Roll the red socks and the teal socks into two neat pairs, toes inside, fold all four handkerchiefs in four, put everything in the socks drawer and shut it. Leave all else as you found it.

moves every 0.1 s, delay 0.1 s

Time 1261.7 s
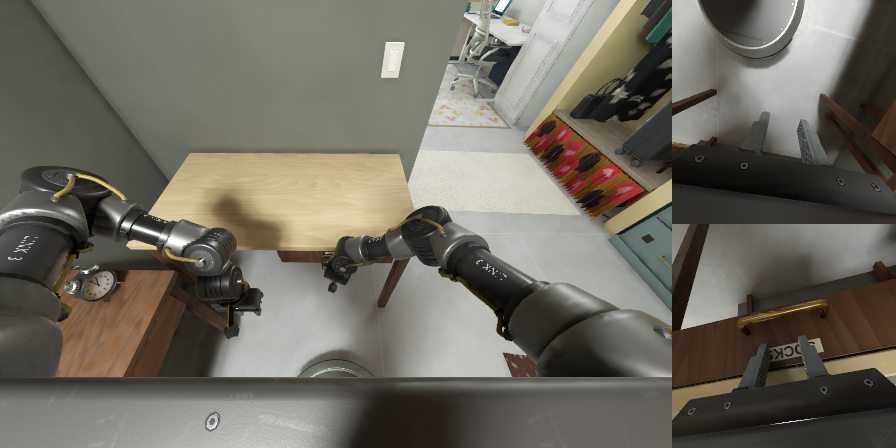C552 R502696362500575567400500501041e550598317 L436672300500600500400500500040e386570315 E500552

hold
hold
R500496495 L500500500500500500505
R500493489500499500500 L500500500500500500510
R500492483499499500500 L500500500
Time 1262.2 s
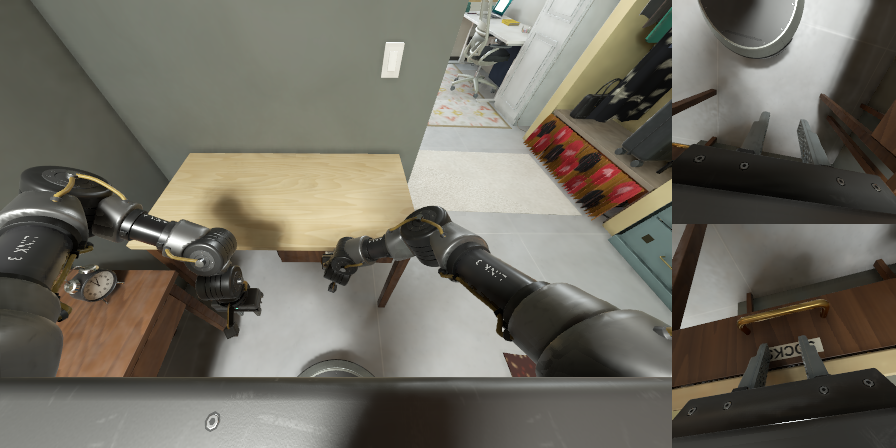C552 R502695361500574567400500501041e551597318 L436672300500600500400500500041e386570315 E500552

R502491481498500500511 L500500500500500500510
R508487475495500500500
R516484470491500500523 L500500500500500500510
R520481468490500500500
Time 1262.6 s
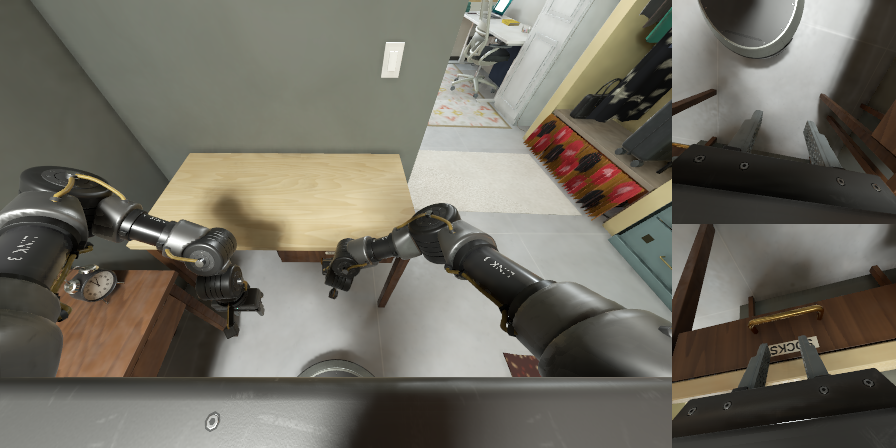C552 R504690351500578563400500500050e559596319 L436672300500600500400500500065e386570315 E500552

R520481467490500500518e525499501 L501499500500500500509
R520481466489500500500e520497501
R521481467489500499507e517496502 L500500500500500500506
R528483469491500499500e516485506
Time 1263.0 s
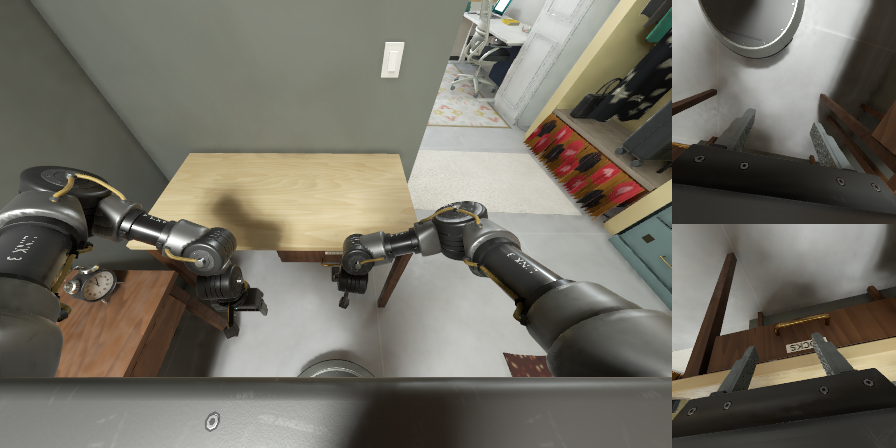C552 R512682337499586551400499500082e569595320 L436671300500600500400500500083e385570315 E500552

R536488471492501499507e516472512 L500500500500500500507
R541490471492501499500e518466514
R542491471491501499507e525474508 L500500499500500500507
R543490471491500499500e534482502
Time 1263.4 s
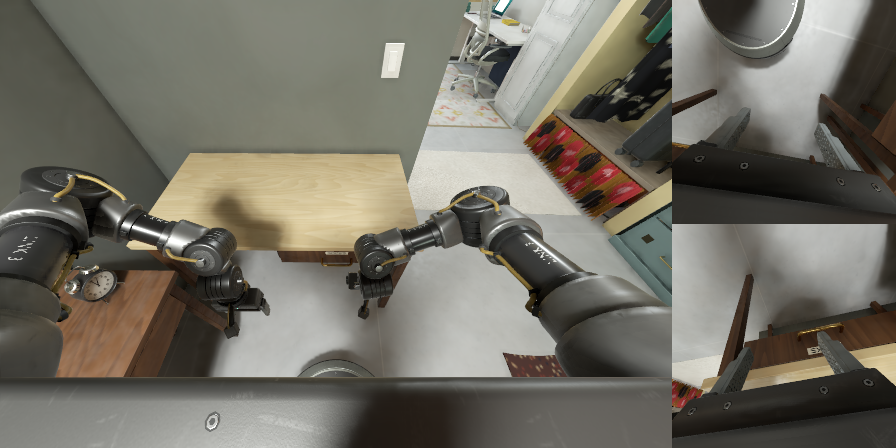C552 R527676325500591541400500500096e577584324 L436672300500600500400500500097e385570315 E500552

R542490471491500500507 L500500500500500500506
R542490470491500500500
R542489471492500499507 L500499500500500500507
R541490471492500499500
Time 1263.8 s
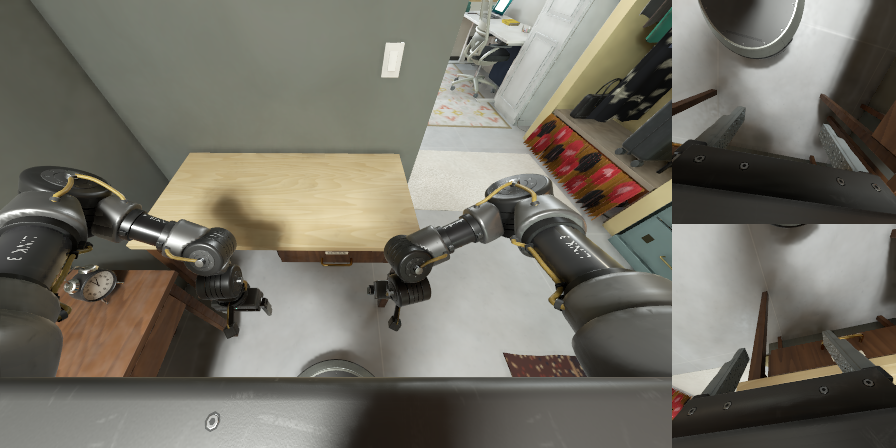C552 R544672313499596529400499500110e595579321 L436672300500600500400500500109e385570315 E500552

R537491473492501500500
R524494482
hold
hold
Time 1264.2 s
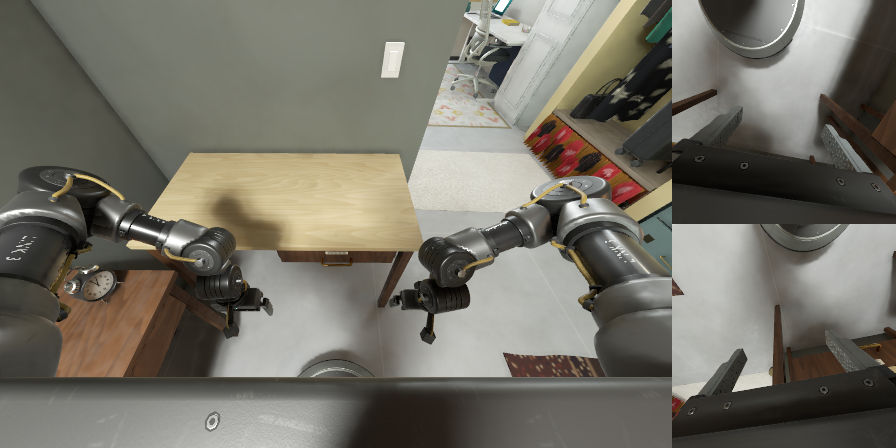C552 R556668304499598522400499500110e606577317 L436671300500600500400500500110e385570315 E500552

hold
hold
hold
hold
